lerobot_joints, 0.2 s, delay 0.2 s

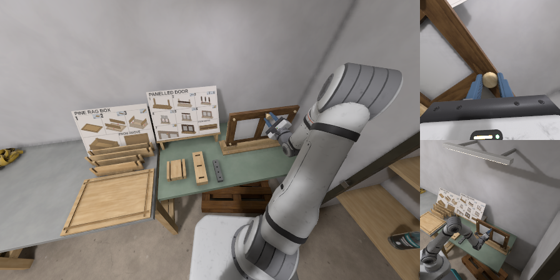R joints 28 32 128 -44 -75 -47, 634 -134 288, 97 25 0, 13 -48 87, 30. Torso joints 535. Base. Camera 3 154 766, 68 4 -73, 6 -100 0
{"j1.pos": 27.8, "j2.pos": 32.0, "j3.pos": 128.2, "j4.pos": -44.0, "j5.pos": -75.2, "j6.pos": -46.6, "grip.pos": 28, "t1.pos": 535.0, "forward.pos": 0.0, "left.pos": 0.0, "turn_left.pos": 0.0}

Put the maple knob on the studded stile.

{"j1.pos": 26.4, "j2.pos": 32.6, "j3.pos": 126.5, "j4.pos": -42.8, "j5.pos": -74.0, "j6.pos": -45.1, "grip.pos": 0, "t1.pos": 535.0, "forward.pos": 0.0, "left.pos": 0.0, "turn_left.pos": 0.0}
